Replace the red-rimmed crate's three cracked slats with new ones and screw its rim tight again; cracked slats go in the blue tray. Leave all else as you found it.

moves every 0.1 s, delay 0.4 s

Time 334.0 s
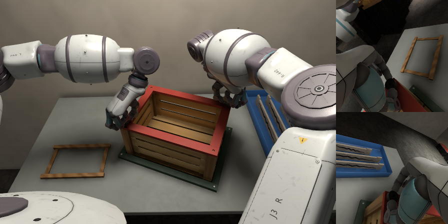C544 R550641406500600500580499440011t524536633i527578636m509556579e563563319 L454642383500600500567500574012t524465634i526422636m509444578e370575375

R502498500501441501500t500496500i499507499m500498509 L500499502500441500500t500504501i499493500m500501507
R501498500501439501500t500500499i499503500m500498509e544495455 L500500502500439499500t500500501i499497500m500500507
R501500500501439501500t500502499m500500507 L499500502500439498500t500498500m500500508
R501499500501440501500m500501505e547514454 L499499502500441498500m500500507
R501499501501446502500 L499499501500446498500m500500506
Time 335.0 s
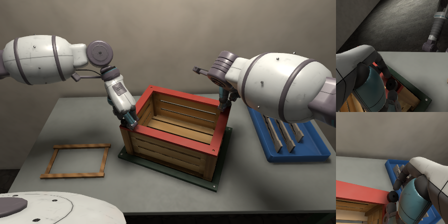C544 R551640407501600498558501582020t524530633i525586635m509554592e593561287 L454641384498600501424498565020t524470633i525413635m509445592e337575359

R501500502501466502500e516545498 L499499500501467499500e489483480
R501501501500468502500 L499500499501469499500
R500500501500469501500 L499500499501469500500
R499500501500469501500 L499500499501469500500e505471487
R499500501500469501500 L499499499501470500500
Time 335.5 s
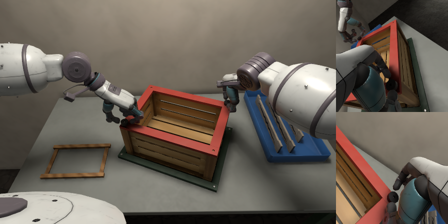C544 R551640407501600500490501600020t524530633i525586635m509554593e603575278 L453641384499600500400499498020t524469633i525413635m509446593e324570347

R499500501499469501500 L499500499500470500500
R499501501499470501500 L499500499500469501500e511487501
R500501501499468501500 L499501499501468501500e508504511
R499501501499463500500 L499501500501464501500e511515522
R498500501499459500500 L499500500501459501500e519511528
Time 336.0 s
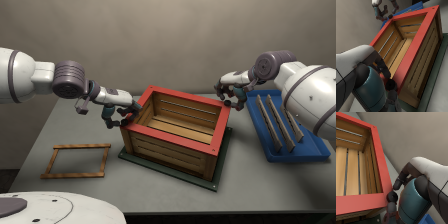C544 R551640408501600501438500578020t524530633i525586635m509554593e606590282 L453640384500600500416500445020t524469633i525413635m509446593e324557339

R498501501499455500500 L499501500500454501500e536493528
R498500500499451500500 L500501498500451501500
R498500500499448499500e454496547 L501500498500448502500
R498500499499445499500e450491545 L501500498500445502500
R498499499499446499500e451485540 L500500498500446502500e566477519
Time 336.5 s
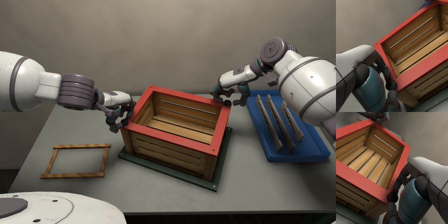C544 R550640408500600500404500526020t524530633i525586635m509554593e599598296 L452640384501600500465500406020t524469633i525413635m509446593e331558346

R497500499499456498500e458472528 L500500498500456502500e547498521
R498498500499467497500e465457517 L500500498500467502500e531507519
R500497499499480498500e474463509 L499501498499480502500
R500497499499491498500 L500500499499491502500
R502500499 L501500499
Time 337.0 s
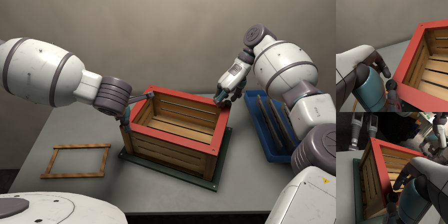C544 R550641407498600501421499438020t524530633i525586635m509554593e578597319 L452640383502600500555499416020t524469633i525413635m509446593e360544355

R502500500500500499500
hold
hold
hold
R499499501
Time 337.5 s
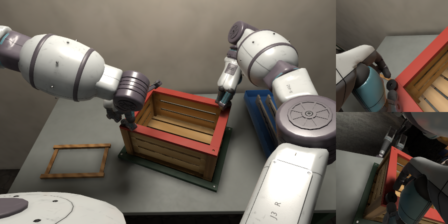C544 R549640407500600499446499416020t524530633i525586635m509554593e568584324 L452640383500600500579500439020t524469633i525413635m509446593e369546360

R499500501
R499500500
hold
hold
R500501500t500502500i500498500 Lt500499500i500502500
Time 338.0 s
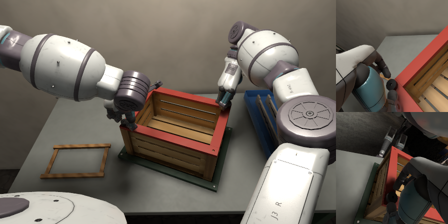C544 R549640407500600499446500416020t524530633i525586635m509554593e568584324 L452640383500600500579500439020t524469633i525413635m509446593e369546360

Rt500505500i501495500 L500501500t500496500i501504500
R500502500 L500502501i501504500
Ri501495500 Lt500496500i501504500
R501502500501500500500i500495500 L500502500i500504500
R501502500t500496500i500495500 L499502500500500499500t500503500i500504501
R500502500i500498500 Li500504501
